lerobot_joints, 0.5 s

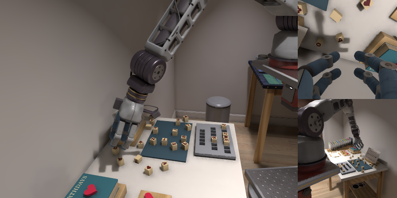R joints -26 62 76 -25 19 -50, 903 309 115, 43 5 -90, -14 99 -1, 26, tips 19 -21 146, 18 21 146, -18 20 146, -18 -21 146. Torso joints 553. Base. Camera 800 862 491, 0 -92 -40, -100 3 -6
{"j1.pos": -26.1, "j2.pos": 62.2, "j3.pos": 76.0, "j4.pos": -25.2, "j5.pos": 19.3, "j6.pos": -49.6, "grip.pos": 20, "thumb_x.pos": 18.8, "thumb_y.pos": -20.9, "thumb_z.pos": 146.5, "index_x.pos": 18.4, "index_y.pos": 20.8, "index_z.pos": 146.4, "middle_x.pos": -18.4, "middle_y.pos": 20.4, "middle_z.pos": 146.3, "ring_x.pos": -18.4, "ring_y.pos": -20.6, "ring_z.pos": 146.5, "t1.pos": 552.6, "forward.pos": 0.0, "left.pos": 0.0, "turn_left.pos": 0.0}

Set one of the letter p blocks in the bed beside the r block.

{"j1.pos": -21.2, "j2.pos": 68.8, "j3.pos": 70.1, "j4.pos": 8.6, "j5.pos": 16.9, "j6.pos": -104.4, "grip.pos": 20, "thumb_x.pos": 18.8, "thumb_y.pos": -20.8, "thumb_z.pos": 146.5, "index_x.pos": 18.4, "index_y.pos": 20.5, "index_z.pos": 146.3, "middle_x.pos": -18.4, "middle_y.pos": 20.4, "middle_z.pos": 145.9, "ring_x.pos": -18.4, "ring_y.pos": -20.1, "ring_z.pos": 145.8, "t1.pos": 552.7, "forward.pos": -0.2, "left.pos": 0.1, "turn_left.pos": 0.0}
